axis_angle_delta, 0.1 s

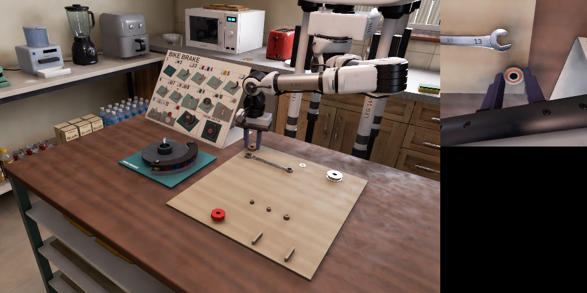R 565 -113 27, -10 -2 -100, 25 -97 0, 30. Base. Camera 1441 361 536, -73 -51 -46, -58 81 2

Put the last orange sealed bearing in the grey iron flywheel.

position: 0.0 0.0 0.8; rotation: -0.48 -0.88 -0.08 0.1; gripper: 0.0
base: 0.0 0.0 0.0
